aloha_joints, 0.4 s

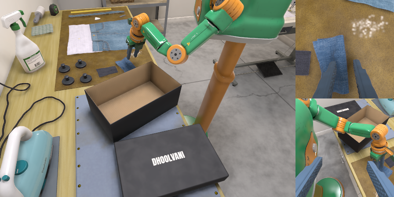R joints 93 55 -28 123 -44 91 9, 224 -65 388, 3 73 -68, 99 -12 -8, 80. L joints 37 15 -37 95 40 -93 167, 415 36 52, 22 -31 -93, -83 -56 -1, 30. Torso joints 862. Camera 311 821 583, 1 -68 -73, -100 -5 3
[0.641, 0.255, -0.650, 1.656, 0.698, -1.623, 2.917, 0.37, 1.615, 0.961, -0.490, 2.150, -0.769, 1.581, 0.162, 1.00, 0.862]

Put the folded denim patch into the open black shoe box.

[0.553, 0.180, -0.597, 1.558, 0.575, -1.559, 2.824, 0.37, 1.608, 0.965, -0.489, 2.156, -0.769, 1.577, 0.159, 1.00, 0.863]
